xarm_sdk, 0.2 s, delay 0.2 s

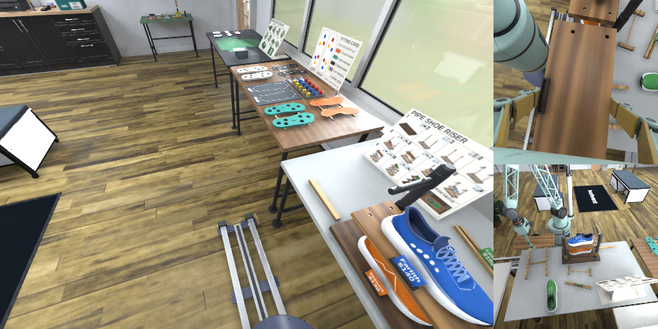R 163 -396 233, 13 18 -97, 83 -55 1, 156. Base. Head 37 48. Camera 43 258 731, 53 41 -74, 61 -80 0
arm.set_servo_cartesian([163.1, -396.2, 232.8, 179.6, -12.9, 56.5])
arm.set_gripper_position(754)
base.move(0.0, 0.0, 0.0)
head.move(37.3, 47.9)

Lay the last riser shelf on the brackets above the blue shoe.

arm.set_servo_cartesian([177.1, -363.1, 333.0, 179.7, -13.9, 55.9])
arm.set_gripper_position(707)
base.move(0.0, 0.1, 0.0)
head.move(37.2, 47.9)
